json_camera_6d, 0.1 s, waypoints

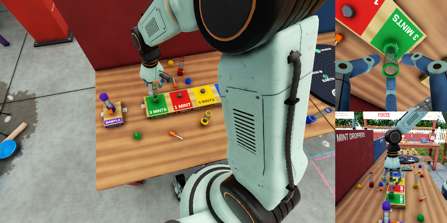R -62 -108 672, 0 47 88, -92 35 -19, 40, tips 0 -28 147, 25 14 147, -24 14 146. Base. Head -14 62. Camera 685, 0 -47 -88
{"arm": {"position": [-0.062, -0.108, 0.672], "rotation": [0.400, 0.809, -0.431, -0.916, 0.354, -0.186], "gripper": 0.040, "thumb": [0.000, -0.028, 0.147], "index": [0.025, 0.014, 0.147], "middle": [-0.024, 0.014, 0.146]}, "base": [0.000, 0.000, 0.000], "head": [-0.245, 1.083]}

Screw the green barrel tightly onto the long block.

{"arm": {"position": [-0.061, -0.107, 0.672], "rotation": [0.906, 0.371, -0.205, -0.424, 0.797, -0.429], "gripper": 0.039, "thumb": [0.000, -0.028, 0.147], "index": [0.024, 0.014, 0.146], "middle": [-0.024, 0.014, 0.146]}, "base": [0.000, -0.001, 0.001], "head": [-0.242, 1.083]}
